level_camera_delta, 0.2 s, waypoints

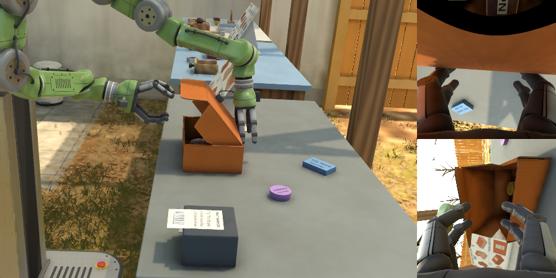R -98 415 1344, 98 20 4, -20 98 -1, 55, tips 19 -35 147, 18 36 146, -18 36 146, -18 -37 147. L 150 520 1418, 12 99 -10, -4 10 99, 109, tips 18 62 147, 18 -62 146, -18 -63 146, -18 63 147. Base. Camera 1384, 2 36 93, 100 -6 0

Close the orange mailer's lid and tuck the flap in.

R502474500500500518501t500500500i500500500m500500500r500500500 L500500500500500500499t501500499i500501500m500500500r500500500 B500500500
